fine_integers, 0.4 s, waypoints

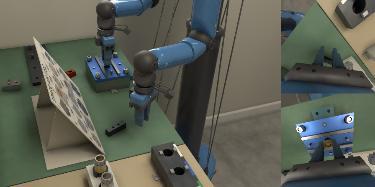R 314 -89 960, 0 0 -100, 13 99 0, 30. L 362 320 952, 0 0 -100, 86 50 0, 27. Base. Camera 829 1117 1711, -41 -71 -58, -88 47 4
31352,-8885,96035,2082,31342,37,3026,36187,31972,95181,15645,27217,-21,2650,0,0,0

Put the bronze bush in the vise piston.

31357,-8882,95114,2082,31345,49,1971,36192,31972,95199,15645,27217,-23,2650,6,5,1
